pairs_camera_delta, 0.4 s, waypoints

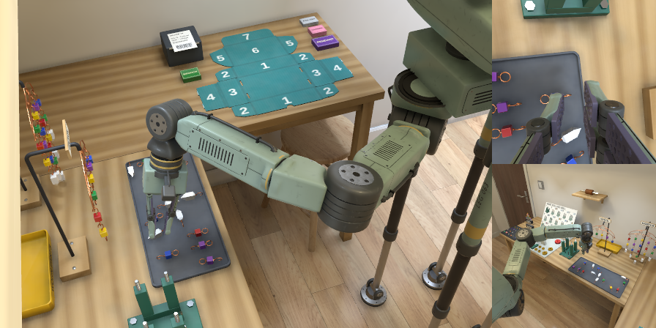R -182 130 1092, -16 87 47, -96 -3 -27, 19. Base. Camera 983, -4 -71 -71

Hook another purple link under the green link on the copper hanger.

position x=+28 y=+8 z=+25 rotation rx=+7.6 ry=-19.7 rz=-35.2 | base forward=+0 left=+0 turn_left=+0.0
